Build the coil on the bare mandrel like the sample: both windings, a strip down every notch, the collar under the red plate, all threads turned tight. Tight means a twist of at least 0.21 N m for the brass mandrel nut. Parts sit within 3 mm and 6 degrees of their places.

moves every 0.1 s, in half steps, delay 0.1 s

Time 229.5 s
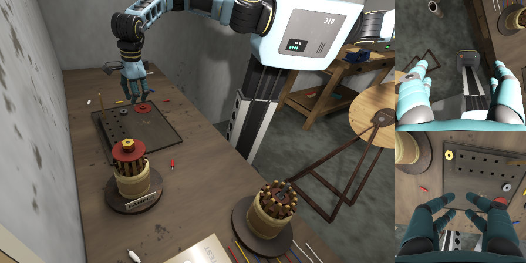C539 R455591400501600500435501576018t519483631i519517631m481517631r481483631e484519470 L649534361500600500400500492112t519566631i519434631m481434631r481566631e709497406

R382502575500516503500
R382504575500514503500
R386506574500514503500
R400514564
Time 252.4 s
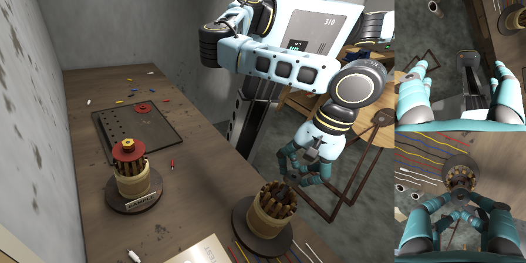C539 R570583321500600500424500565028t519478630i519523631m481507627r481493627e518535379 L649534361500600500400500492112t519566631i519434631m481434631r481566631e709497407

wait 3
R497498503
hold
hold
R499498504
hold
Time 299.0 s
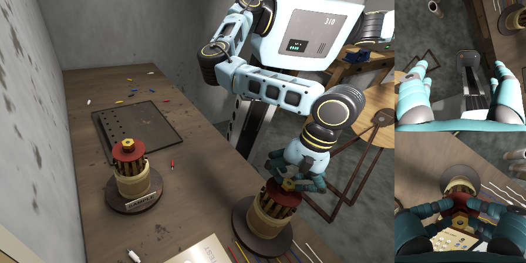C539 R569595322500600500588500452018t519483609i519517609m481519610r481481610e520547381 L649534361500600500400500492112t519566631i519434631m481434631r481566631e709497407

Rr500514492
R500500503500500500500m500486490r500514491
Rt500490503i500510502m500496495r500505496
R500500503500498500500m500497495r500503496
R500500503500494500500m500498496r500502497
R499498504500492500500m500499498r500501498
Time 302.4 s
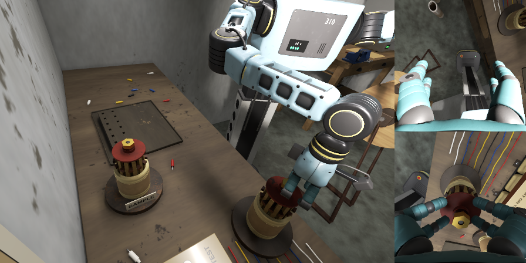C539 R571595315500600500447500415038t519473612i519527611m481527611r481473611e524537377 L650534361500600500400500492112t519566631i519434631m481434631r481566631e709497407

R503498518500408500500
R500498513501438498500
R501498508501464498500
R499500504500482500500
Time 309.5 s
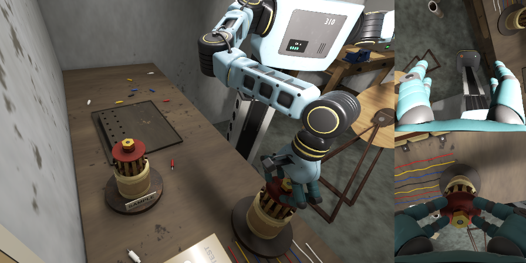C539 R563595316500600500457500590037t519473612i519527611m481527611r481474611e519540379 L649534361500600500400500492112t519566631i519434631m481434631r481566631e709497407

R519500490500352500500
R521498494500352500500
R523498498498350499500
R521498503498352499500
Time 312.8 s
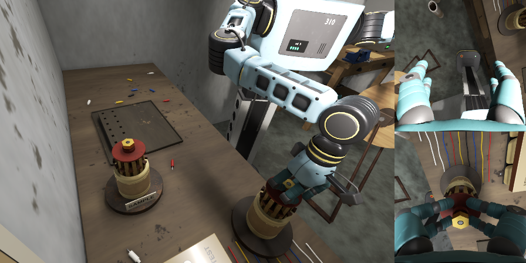C539 R568595313500600500404500473017t519483609i519517609m481520611r481480610e524537377 L649535361500600500400500492112t519566631i519434631m481434631r481566631e709497407

R477500512500648500500m500492496r500507497
R478500516500650500500
R482500521500650500500r500507496
R486500525500650500500m500491495r500508496
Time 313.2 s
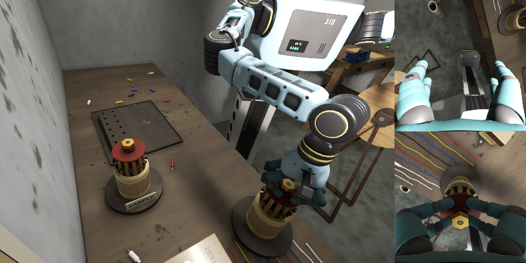C539 R564595314500600500416500554017t519483609i519517609m481519611r481480611e521539378 L649534361500600500400500492112t519566631i519434631m481434631r481566631e709497407

R491500526500648500500
R495500527500648500500m500491495r500509495
R502500528500648500500m500490494
R506500526502648501500r500510494
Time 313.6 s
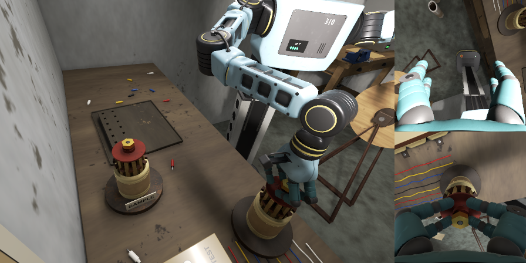C539 R562595317500600500484500599017t519483609i519517609m481519610r481480611e517540380 L649534361500600500400500492112t519566631i519434631m481434631r481566631e709497407

R512500526502648501500
R516500524502648501500
R520500520500648500500m500489493r500511493
R523500517500648500500
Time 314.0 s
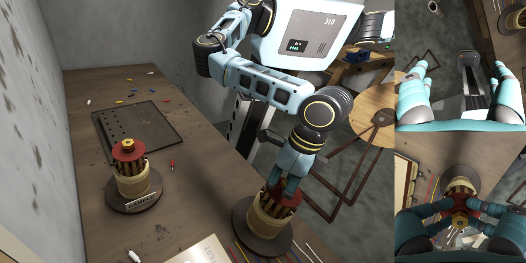C539 R563595321500600500563500578017t519483609i519517609m481519610r481480610e516542382 L649534361500600500400500492112t519566631i519434631m481434631r481566631e709497407

R525500511500650500500r500512493
R524500505500646500500m500489493r500512493
R521500503500630500500r500513492e524520497
R518498500500608500500m500488492
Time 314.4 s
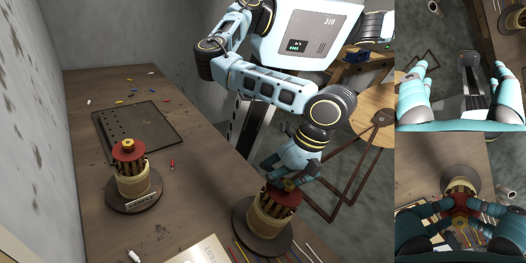C539 R566596323499600500600501505017t519483609i519517609m481519610r481481610e518545382 L649534361500600500400500492112t519566631i519434631m481434631r481566631e709497407

R513500500500576500500
R508500499500550500500r500514491
R504498501498526499500
Rm500487492
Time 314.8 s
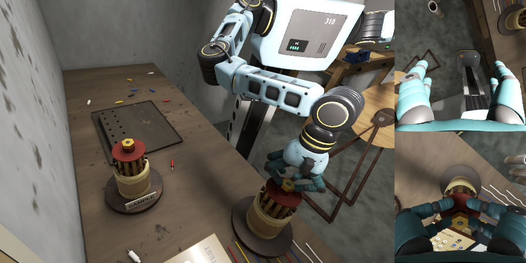C539 R569596322499600501590501456017t519483609i519517609m481519610r481481610e520547381 L649535361500600500400500492112t519566631i519434631m481434631r481566631e709497407

Rm500487491r500515490
hold
R500498503500500500500
Rm500486491r500516490
hold
Rt500490502i500510503m500495495r500507494
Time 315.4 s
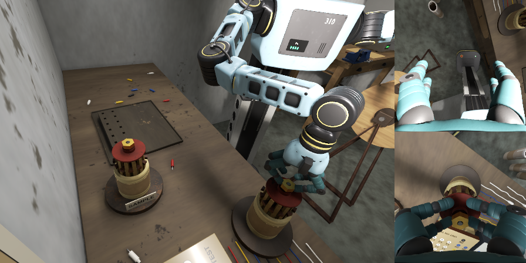C539 R569596322500600500588500452017t519483609i519517609m481519610r481481610e520547381 L649534361500600500400500492112t519566631i519434631m481434631r481566631e709497407

R500498503500498500500m500497495r500505494
R499498504500494500500m500498496r500504495
R499498504500492500500m500499497r500503497
R499498504500486500500i500502500m500499498r500502498
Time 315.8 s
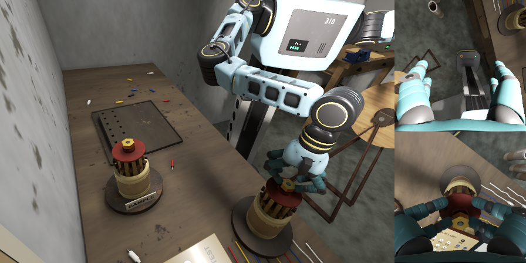C539 R569596322500600501588500453035t519474611i519526611m481520608r481480608e520547381 L649534361500600500400500492112t519566631i519434631m481434631r481566631e709497407

R499496504500480500500m500500499r500501499
R496496505500466500500m500501500r500499499
R493498505499450502500m500502501r500499500
R488498505499426502500m500503502r500498501
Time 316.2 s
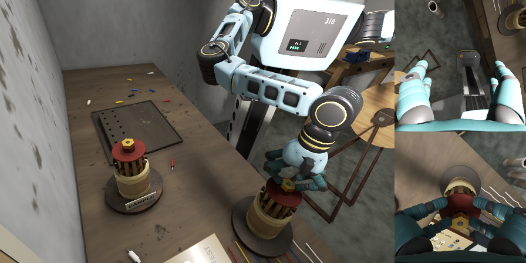C539 R568596323500600501594500465037t519474611i519527611m481521608r481479608e520547381 L649534361500600500400500492112t519566631i519434631m481434631r481566631e709497407

R482498503500398500500m500504502r500497501
R479498500500378500500m500504503r500497502
R479500497500366500500m500503502r500497502
R480500493500362500500r500497501
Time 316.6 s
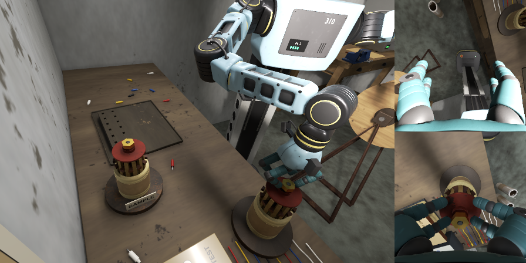C539 R566596323500600500598500521037t519474611i519527611m481525611r481476610e518545382 L649534361500600500400500492112t519566631i519434631m481434631r481566631e709497407

R482500490500360500500r500498501
R483498486500360500500m500501500
R487498484500358500500
R492498482498358499500
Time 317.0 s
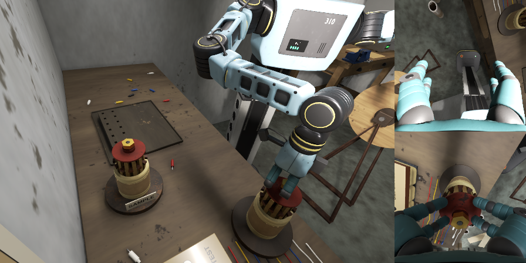C539 R563596320500600500554500584037t519474611i519527611m481527611r481474611e516543382 L649534361500600500400500492112t519566631i519434631m481434631r481566631e709497407

R496498480497360500500
R500498482497360500500
R506498481499360502500
R510500482500360500500
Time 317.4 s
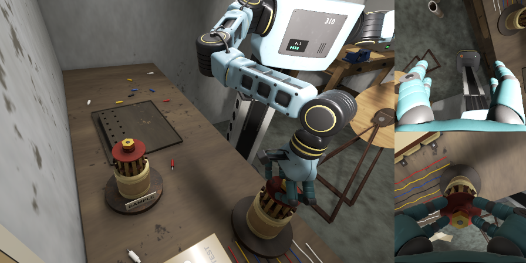C539 R562596317500600500478500597037t519474611i519527611m481527611r481474611e518541380 L649534361500600500400500492112t519566631i519434631m481434631r481566631e709497407

R513498485500360500500
R516498487500360500500
R519498490498358499500
R521498494498358499500
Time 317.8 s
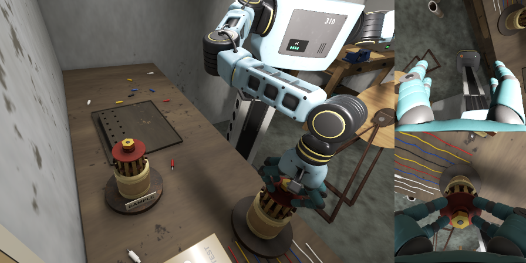C539 R564596314500600501415500553037t519474611i519527611m481527611r481474611e522539378 L649534361500600500400500492112t519566631i519434631m481434631r481566631e709497407

R521498500498360499500
R520498504500368500500
R519498506500384500500
R513498506500410500500
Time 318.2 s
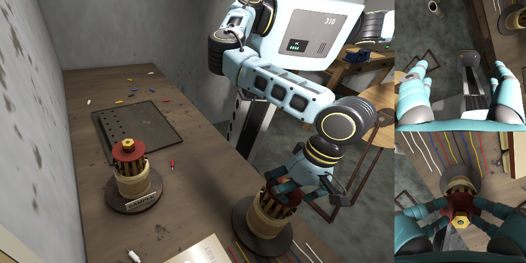C539 R568596313500600501402500478037t519474611i519527611m481527611r481474611e524538377 L649534361500600500400500492112t519566631i519434631m481434631r481566631e709497407

R509498505498438499500
R503500505498464499500
R502500504
R500500503500494500500
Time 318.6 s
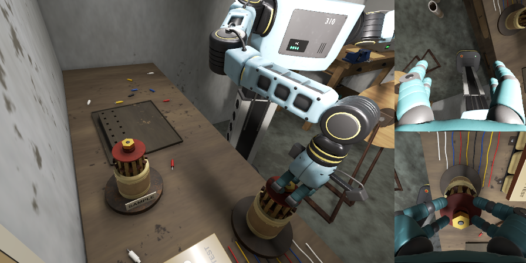C539 R569596314500600500416500446037t519474611i519527611m481527611r481474611e525537377 L649534361500600500400500492112t519566631i519434631m481434631r481566631e709497407

R500498503
hold
hold
R500498503500502500500t500509498i500491498m500490498r500509498
R497498503500504500500i500490498
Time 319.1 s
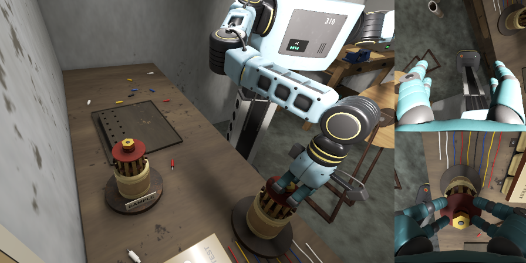C539 R569596314500600500417500445037t519474611i519527611m481527611r481474611e525537377 L649534361500600500400500492112t519566631i519434631m481434631r481566631e709497407

R497500503500508500500t500501500i500500499m500500499r500500499
R497500503500510500500t500504497i500494495m500493495r500507495
R499498502500516500500t500507495i500489492m500487491r500512492
R497498500500526500500t500512492i500483488m500482488r500518488
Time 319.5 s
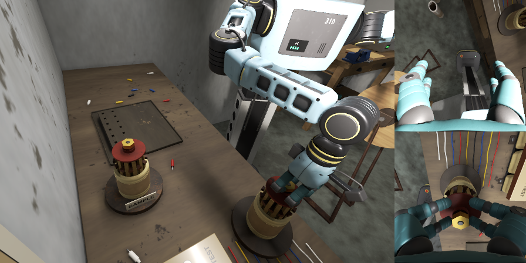C539 R569596314500600501414500448022t519481608i519519608m481520609r481480608e525537377 L649534361500600500400500492112t519566631i519434631m481434631r481566631e709497407

R494496500500542500500t500508495i500488492r500515490
R492496501500560500500t500503498i500497499m500486491r500513492
R486498501499588502500t500494503i500510508m500497500r500501501
R482498503499612502500r500502501
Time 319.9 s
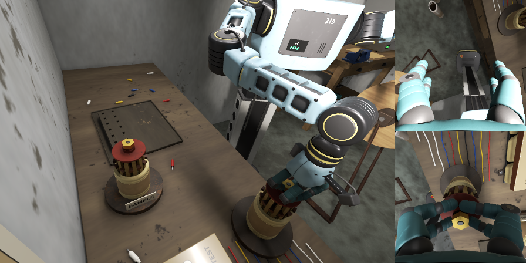C539 R568596313500600501404501471002t519489606i519507601m481519609r481481608e525538377 L649534361500600500400500492112t519566631i519434631m481434631r481566631e709497407

R479498506500628500500t500495503m500496500
R479500509500636500500m500495499r500504500
R481500513500638500500m500494499
R483500517500638500500m500494498r500505499
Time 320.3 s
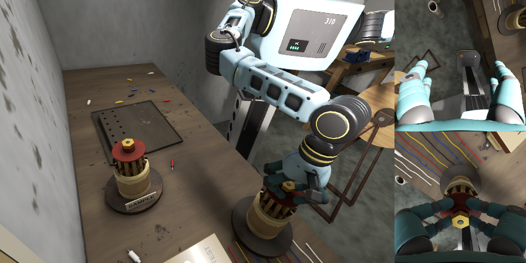C539 R565596314500600500409500540018t519483609i519517609m481520611r481480610e522538378 L649534361500600500400500492112t519566631i519434631m481434631r481566631e709497407

R486500519500638500500m500493497r500505498
R489502522500638500500r500506498
R493502526500638500500m500493496r500506497
R496502526502640501500m500492496r500507497
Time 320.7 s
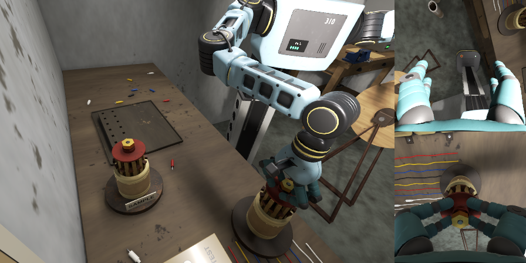C539 R562596316501600500463501593018t519483609i519517609m481519611r481480611e519540380 L649534361500600500400500492112t519566631i519434631m481434631r481566631e709497407

R502500525502640501500m500492496r500507496
R505500525502640501500m500492496r500508496
R510500525500638500500m500492495
R513500522500636500500m500491495r500509495
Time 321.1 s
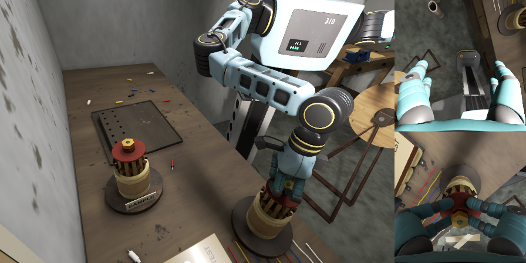C539 R562596320500600500540500592018t519483609i519517609m481519611r481480611e516542381 L649534361500600500400500492112t519566631i519434631m481434631r481566631e709497407

R514500517500622500500
R514500515500602500500m500491494r500510494
R512500510501574498500
R509500508501550498500r500511494
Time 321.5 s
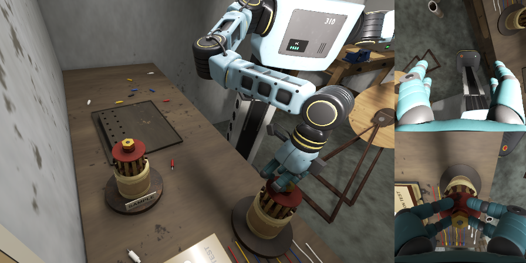C539 R564596322500600499588501547018t519483609i519517609m481519610r481480610e516544382 L649534361500600500400500492112t519566631i519434631m481434631r481566631e709497407

Rm500490494
R503500505500512500500r500512493
Rm500490493
Rr500513493
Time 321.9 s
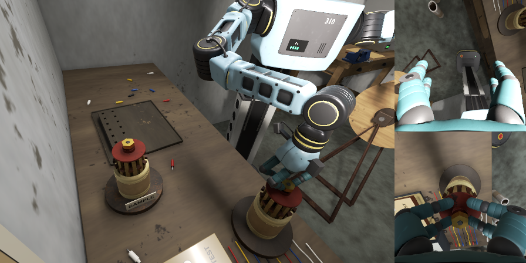C539 R565596322500600500595500532018t519483609i519517609m481519610r481480610e517544382 L649534361500600500400500492112t519566631i519434631m481434631r481566631e709497407

Rm500489493
Rr500513492
Rt500490502i500510502m500499496r500504496
R499500504500496500500m500501497r500503497
R499498504500492500500t500492502i500508502m500502498r500501498
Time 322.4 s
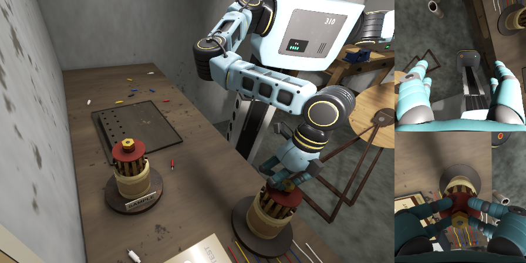C539 R565596322500600500595500531027t519478610i519521610m481520609r481480609e517544382 L649534361500600500400500492112t519566631i519434631m481434631r481566631e709497407

R500498503500490500500m500502499r500500499
R500498503500484500500m500502500r500499500
R499498502499478502500m500504502r500499500
R494498500499466502500m500505503r500498500
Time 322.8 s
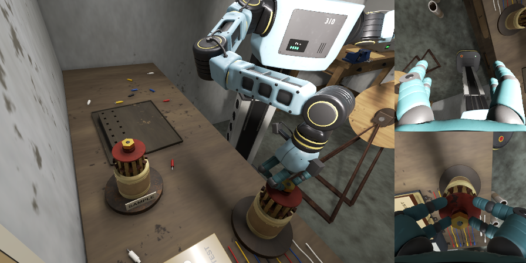C539 R565596322500600500593500537037t519473611i519526611m481522608r481478609e517544382 L649534361500600500400500492112t519566631i519434631m481434631r481566631e709497407

R493498499500450500500r500498501
R491498495500428500500r500497501
R489498491500402500500r500497502
R488498487500384500500r500497501
